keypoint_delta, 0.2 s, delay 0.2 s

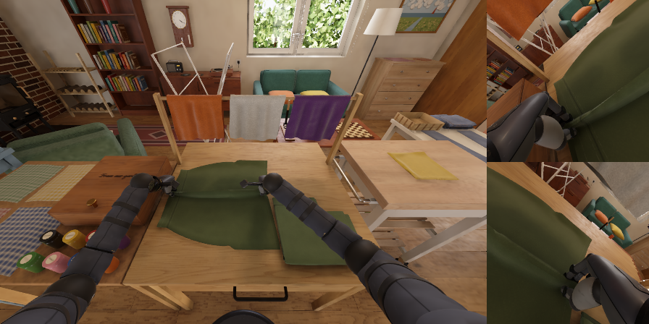R 89 620 481, 0 100 1, 1 -1 100, 0, tips 16 44 121, 23 55 126, 4 54 124, -12 50 121, -28 52 110. L -334 619 483, 0 100 2, -1 2 -100, 0, tips 15 -36 124, 21 -52 126, 2 -50 125, -12 -47 122, -27 -49 109. Base. Head 0 41. Camera 1437, 0 66 75, 100 0 0

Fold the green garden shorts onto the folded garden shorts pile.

R499484501501499500501500500t503527486i495478490m500492496r500499500l501499500 L500482501500499502500500493t505462481i497524488m503511494l500499500 B500500500
